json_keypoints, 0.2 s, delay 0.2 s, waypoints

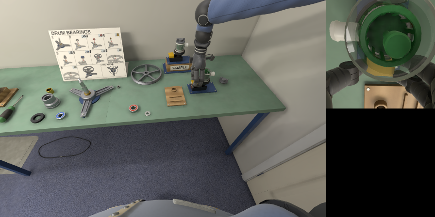R 795 -194 63, -5 -1 -100, -99 -10 5, 40, tips 0 -31 176, 15 31 178, -15 31 178. Base. Camera 134 -5 605, 64 0 -77, 0 -100 0
{"arm": {"points": [801.4, -193.8, 183.3, 824.6, -191.4, 61.9, 765.3, -197.5, 65.1], "thumb": [0.0, -31.4, 176.2], "index": [15.2, 31.0, 177.8], "middle": [-15.2, 30.7, 177.9]}, "base": [0.0, 0.0, 0.000]}

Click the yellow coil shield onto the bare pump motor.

{"arm": {"points": [794.6, -194.5, 180.1, 817.3, -191.6, 60.1, 771.3, -196.4, 60.2], "thumb": [0.0, -17.6, 172.2], "index": [15.2, 21.2, 174.7], "middle": [-15.2, 20.1, 174.9]}, "base": [0.0, -0.1, -0.001]}
